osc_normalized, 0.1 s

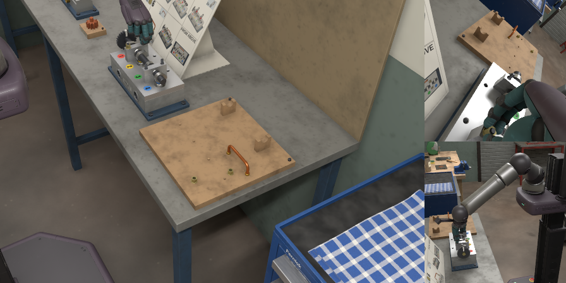R 556 177 118, 1 1 -100, 2 -100 -1, 5, tips 15 35 124, 23 55 125, 6 55 124, -10 43 56, -22 42 51. Base. Camera -13 -1066 971, 41 60 -69, 84 -53 3

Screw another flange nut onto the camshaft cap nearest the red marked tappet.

[0.000, 0.000, 0.000, 0.000, -0.006, -0.317, 1.00, -0.005, -0.013, 0.010, 0.008, 0.004, 0.000, 0.000, 0.010, 0.006, 0.000, 0.000, 0.000, 0.000, 0.000, 0.000, 0.000, 0.000, 0.000]
